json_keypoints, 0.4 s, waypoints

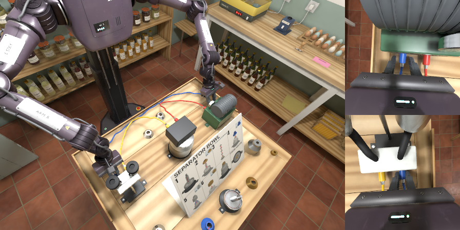R 569 -328 52, 35 -7 -93, 0 -100 8, 16. L 569 351 49, 40 8 -91, -1 -100 -9, 36. Base. Camera 851 -306 867, -37 41 -83, 67 74 7
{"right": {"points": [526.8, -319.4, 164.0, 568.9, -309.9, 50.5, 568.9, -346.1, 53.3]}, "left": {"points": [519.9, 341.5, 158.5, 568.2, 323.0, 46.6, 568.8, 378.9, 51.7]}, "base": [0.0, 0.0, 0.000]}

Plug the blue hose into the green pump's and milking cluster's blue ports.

{"right": {"points": [522.8, -318.9, 166.8, 564.8, -298.1, 52.5, 564.7, -356.9, 57.0]}, "left": {"points": [518.0, 342.1, 160.1, 566.3, 323.5, 48.2, 567.0, 379.4, 53.3]}, "base": [-0.4, 0.0, -0.001]}
